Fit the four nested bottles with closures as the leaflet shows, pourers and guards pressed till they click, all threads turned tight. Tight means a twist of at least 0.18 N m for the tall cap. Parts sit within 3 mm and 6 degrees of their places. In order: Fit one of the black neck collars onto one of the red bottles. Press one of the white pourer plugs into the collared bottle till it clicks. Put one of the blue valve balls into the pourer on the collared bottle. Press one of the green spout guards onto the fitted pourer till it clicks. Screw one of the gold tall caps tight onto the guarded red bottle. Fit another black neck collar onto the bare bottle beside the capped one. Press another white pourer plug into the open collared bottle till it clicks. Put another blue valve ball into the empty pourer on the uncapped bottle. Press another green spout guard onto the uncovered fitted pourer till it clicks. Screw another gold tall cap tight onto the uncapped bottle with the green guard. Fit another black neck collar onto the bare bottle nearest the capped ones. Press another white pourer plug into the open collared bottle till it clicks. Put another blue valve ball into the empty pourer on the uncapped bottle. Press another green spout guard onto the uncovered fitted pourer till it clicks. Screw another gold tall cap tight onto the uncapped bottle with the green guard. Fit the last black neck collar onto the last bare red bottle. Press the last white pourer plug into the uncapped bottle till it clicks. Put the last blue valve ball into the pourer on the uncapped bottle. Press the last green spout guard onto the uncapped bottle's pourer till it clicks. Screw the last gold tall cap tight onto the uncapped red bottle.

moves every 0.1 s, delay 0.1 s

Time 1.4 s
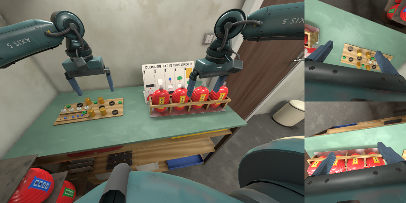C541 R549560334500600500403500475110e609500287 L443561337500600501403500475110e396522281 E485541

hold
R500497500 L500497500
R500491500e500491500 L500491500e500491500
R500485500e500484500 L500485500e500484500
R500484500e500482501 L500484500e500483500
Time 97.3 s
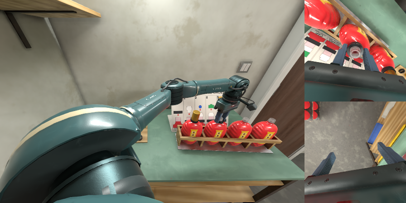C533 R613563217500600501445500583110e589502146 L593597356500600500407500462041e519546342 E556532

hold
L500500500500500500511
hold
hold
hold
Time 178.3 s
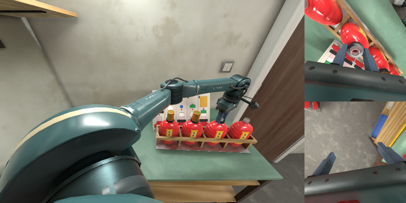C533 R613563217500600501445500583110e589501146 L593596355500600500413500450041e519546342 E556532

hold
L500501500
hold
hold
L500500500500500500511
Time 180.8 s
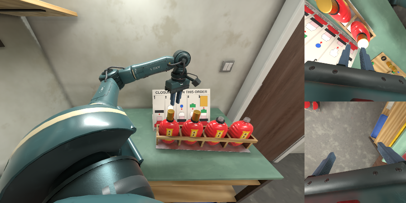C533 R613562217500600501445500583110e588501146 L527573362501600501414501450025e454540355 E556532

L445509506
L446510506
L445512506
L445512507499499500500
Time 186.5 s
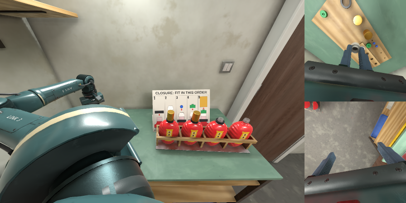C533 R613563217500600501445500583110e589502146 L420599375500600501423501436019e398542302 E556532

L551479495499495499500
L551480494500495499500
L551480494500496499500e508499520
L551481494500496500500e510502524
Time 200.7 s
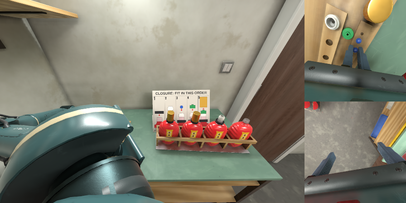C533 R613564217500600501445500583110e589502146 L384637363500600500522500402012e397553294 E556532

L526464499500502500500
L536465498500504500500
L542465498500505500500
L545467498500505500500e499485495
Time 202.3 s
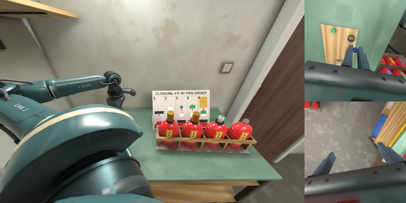C533 R613564217500600500445500583110e589502146 L461592360500600501493501400012e402536313 E556532

L553484498500506500500e524507543
L553484498500506499500e530508544
L553485498500505499500
L554486499500505500500
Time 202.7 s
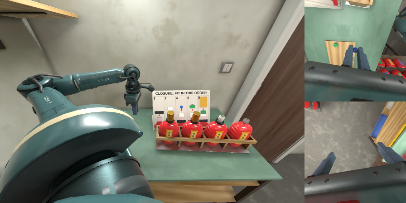C533 R614564217500600501445500583110e589502146 L481585359500600501485501401012e410538327 E556532

L554488499500505500500
L554489498500506500500
L554489498500506500500
L555490498500506499500
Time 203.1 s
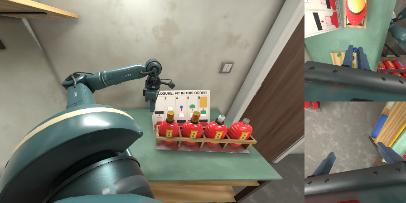C533 R613564217500600500445500583110e589502146 L507579358500600501476500403012e435542348 E556532

L555491498500505499500
L555493498500505500500
L555494498500506500500
L556496498500506500500e555499510
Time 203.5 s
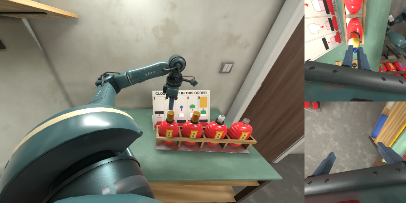C533 R613564217500600500445500583110e589502146 L527576357500600500470500405012e453545355 E556532

L555497498500506499500e554494505
Re500500500 L555498498501506499500e551490501
L555500498501505499500e551493497
L555502498501505499500e552495493
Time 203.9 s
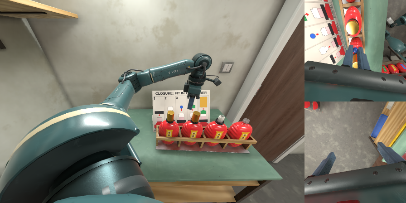C533 R613564217500600501445500583110e589502146 L553575357500600500461500408012e481542357 E556532

L556504498500506499500
L556506499500506500500
L554509498500506500500
L550511499501506499500
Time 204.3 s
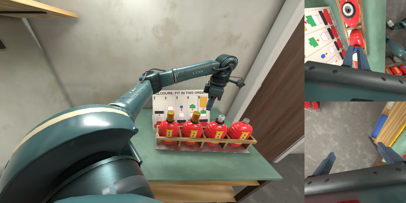C533 R613563217500600500445500583110e589502146 L576577355499600500453499412012e504540351 E556532

L545511499501505499500
L535510500500504499500
L525508500500503499500
L513505501
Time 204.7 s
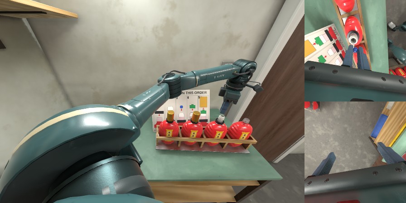C533 R613564217500600501445500583110e589502146 L592581355500600500448500415012e519540342 E556532

hold
hold
hold
L500506500500501500500
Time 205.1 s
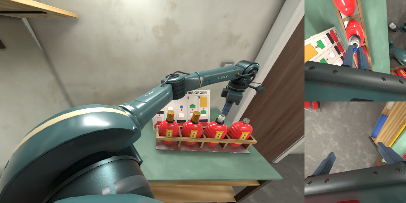C533 R613563217500600501445500583110e589502146 L593581355500600500448500415012e520540341 E556532

L500512501
L499513501
L499509500
L500506500
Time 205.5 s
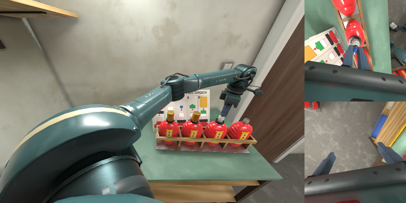C533 R613564217500600501445500583110e589502146 L593586355500600500447501415012e519542342 E556532

L500503500500500500513
hold
L500500500
hold
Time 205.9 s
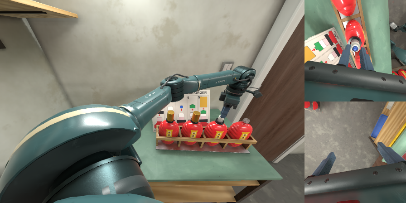C533 R613564217500600501445500583110e589502146 L593587355500600500447500415025e519543342 E556532

hold
L500495500
L497488500500499500494
L483480501500496500500
L467476503500493500500
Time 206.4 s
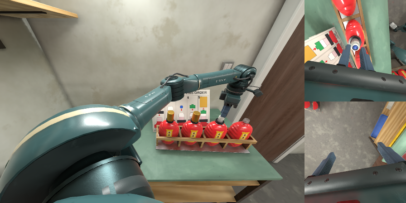C533 R613564217500600501445500583110e589502146 L592583355500600500448501415019e517541343 E556532

L454478505500489500500
L447482505500485500500
L444488504500484500500e445494522
L443493504499484501500e444492517
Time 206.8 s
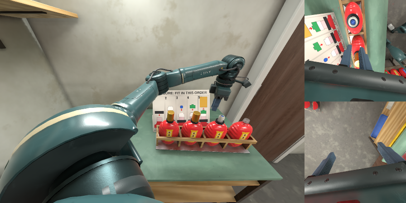C533 R613564217500600501445500583110e589502146 L572575357501600501464501407019e496539354 E556532

L443498504499483501500
L443501504499483501500
L443502504499484500500
L443504504500484500500
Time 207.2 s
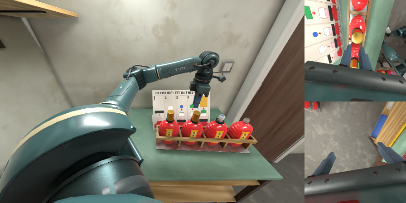C533 R613563217500600501445500583110e589502146 L552573358501600501484501401019e479538357 E556532

L443506504500483501500
L443508504499483501500
L444510505499484500500
L445511505500484500500
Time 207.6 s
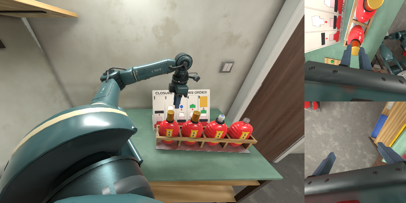C533 R613563217500600501445500583110e589502146 L528576360501600501508501400019e455541356 E556532

L445512504500484501500
L445512504499484501500
L445514504499484501500
L446515504500484500500
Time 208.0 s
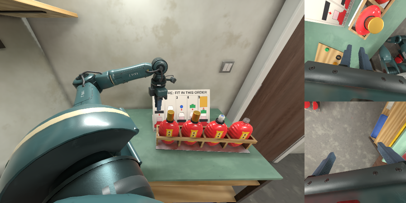C533 R613563217500600501445500583110e589502146 L502581362501600500533500406019e427542343 E556532

L446516504500483500500
L447516504500484500500
L447517504500484501500
L447518505500484501500
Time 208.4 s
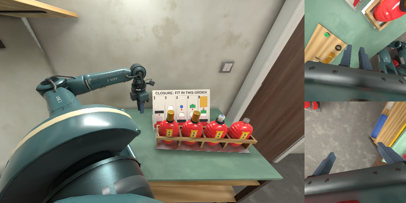C533 R613563217500600501445500583110e589502146 L479588364501600500555500416019e411540327 E556532

L447519504500484500500
L447519504500484500500
L448520504500484500500e484499468
L448521504500484500500e486501469
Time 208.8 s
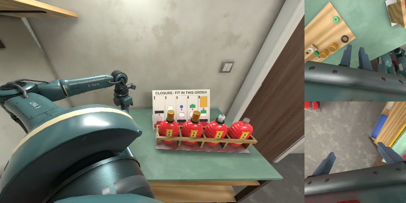C533 R613563217500600501445500583110e589501146 L456596366500600500573500432019e402538312 E556532

L449523504500484500500e489501473
L448523504500484501500e491502476
L449523505501484501500e494504482
L450524504500483500500
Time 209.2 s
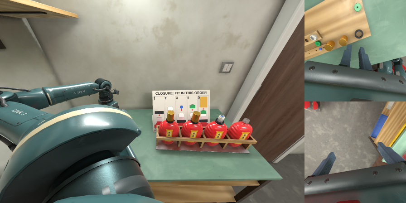C533 R614564217500600501445500583110e589502146 L437606367500600500585500448019e398540304 E556532

L450524504500484500500
L450525504500484500500
L450526504501484501500e498510495
L452526504501484501500e500513497
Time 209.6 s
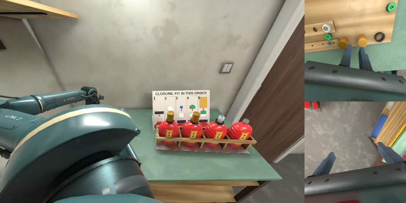C533 R613564217500600501445500583110e589502146 L413618369501600500596499473019e397543298 E556532

L455524503500484500500e501514502
Re500498500 L460522503500484500500e502512504
L468519503500487501500e502510505
L478513502500491501500
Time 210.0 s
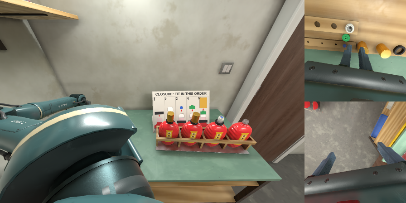C533 R614564217500600500445500583110e589502146 L395628370501600500600499496019e397549300 E556532

L489505501500495500500
L496502500
hold
hold
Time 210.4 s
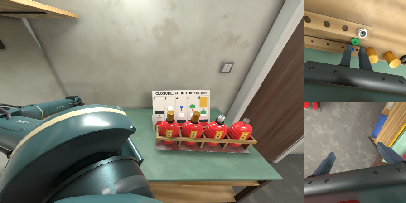C533 R613564217500600501445500583110e589502146 L391630371501600500600499502019e398549300 E556532

hold
L500510500500500500497
L500519501
L500522501
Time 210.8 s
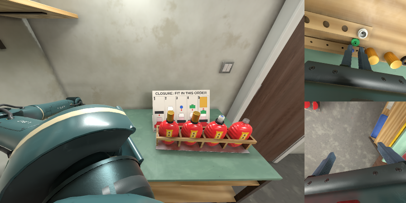C533 R613564217500600501445500583110e589502146 L391634371501600500600499502016e398551302 E556532

L500520501
L500515500
L500509500
L500505500
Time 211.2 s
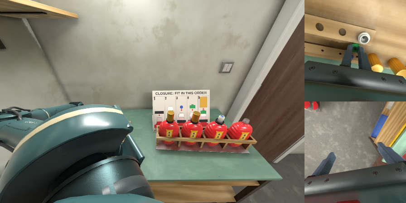C533 R613564217500600501445500583110e589502146 L391641371501600500600499502016e399554303 E556532

L500503500
hold
hold
L500500500500500500490
hold
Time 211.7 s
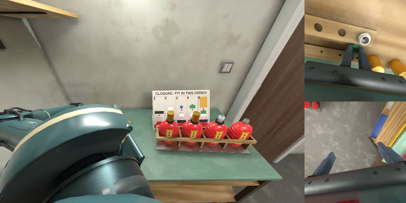C533 R613564217500600501445500583110e589502146 L391642371501600500600499502016e399554304 E556532

hold
hold
hold
hold
L500478500e497492493
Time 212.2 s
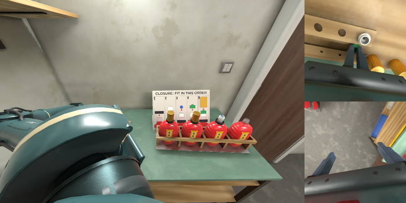C533 R613564217500600501445500583110e589502146 L391642371501600500600499502009e399554304 E556532

L502457500e494481489
L511451498e494477486
L524456498
L534460498500500500500
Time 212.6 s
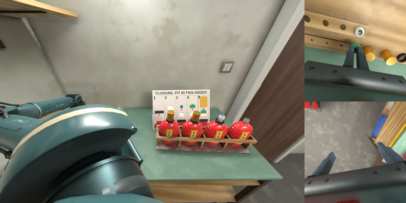C533 R614563217500600501445500583110e589502146 L396623371500600501600500502009e397546299 E556532

L540463497
L543465496e499487495
L546468496
L547472497
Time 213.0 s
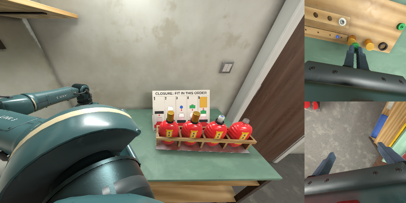C533 R614564217500600500445500583110e589502146 L413609369500600501600500502009e396540297 E556532

L549475497
L550476496
L550477495e505498516
L551478496
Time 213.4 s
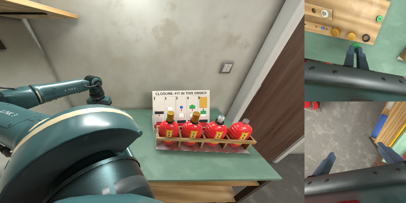C533 R613564217500600500445500583110e589502146 L434598367500600501600500502009e398536302 E556532

L552479497
L552481496
L553482496e513502531
L553484496e516505534
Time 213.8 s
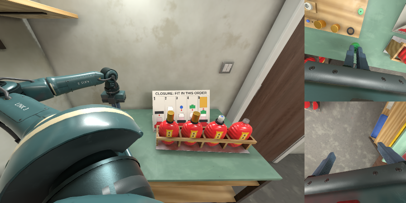C533 R613564217500600501445500583110e589502146 L456589366500600501600500502009e402535313 E556532

L553485496e520506537
L553485496
L554486496
L554488495
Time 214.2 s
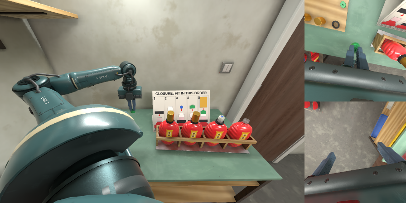C533 R613564217500600500445500583110e589502146 L479583364500600501600500502009e413538329 E556532

L554488496
L554488496
L555490496
L555491496
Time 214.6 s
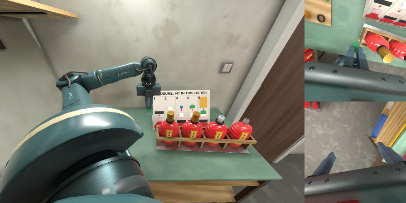C533 R613564217500600500445500583110e589502146 L502578362500600500600500502009e431541346 E556532

L555491496
L555492496
L555494495
L556495496e556501513
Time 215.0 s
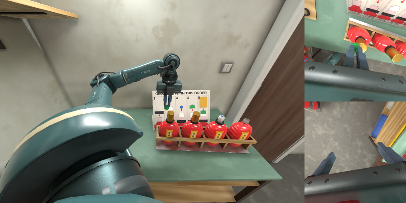C533 R613564217500600500445500583110e589502146 L522575361500600500600500502009e448544354 E556532

L556496496e555494509
Re500501501 L555497496e551487504
L555498495e551487500
L555499495e550489496
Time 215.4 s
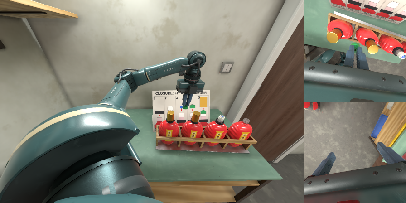C533 R613564217500600500445500583110e589502146 L548573359500600500600500502009e477541357 E556532

L556501496e550487492
L556503496e551488488
L556503496
L555505496
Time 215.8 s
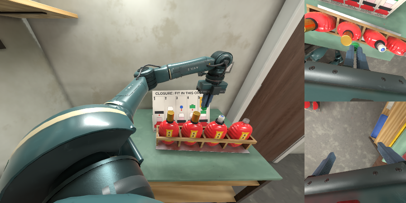C533 R613564217500600501445500583110e589502146 L572573357500600500600500502009e499536353 E556532

L554507497
L546508497
L535508498
L519509499
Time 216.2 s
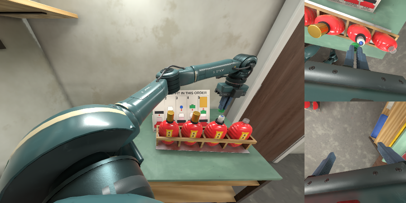C533 R613564217500600501445500583110e589502146 L591576355500600500600500502009e518536342 E556532

L507510501
L500507501
hold
hold
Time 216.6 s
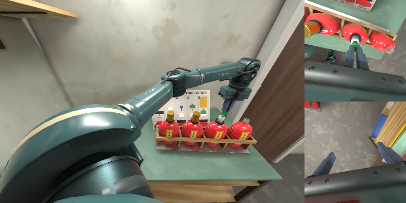C533 R613564217500600500445500583110e589502146 L593579355500600500600500502009e520537341 E556532

hold
L500505501
L500510502
L500511501
L500508500
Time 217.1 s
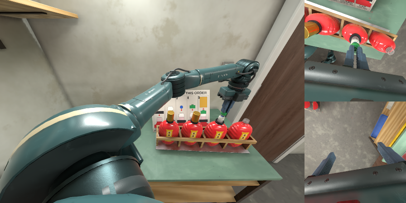C533 R613564217500600501445500583110e589502146 L593581355501600500600499502009e520538341 E556532

L500504500
hold
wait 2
L500501500
L500502500
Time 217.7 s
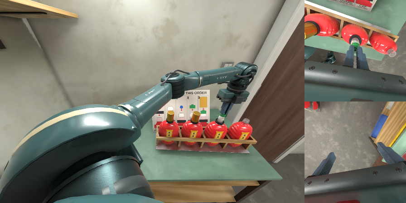C533 R613564217500600501445500583110e589502146 L593583355501600500600499502009e519539341 E556532

L500503500
L500504500
L500505500
L500505500
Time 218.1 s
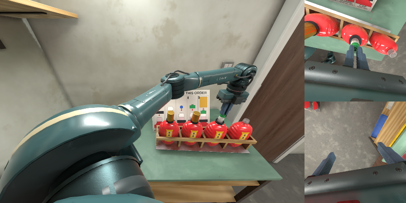C533 R613564217500600501445500583110e589502146 L593584355501600500600499502008e519540342 E556532

hold
L500500500
hold
hold
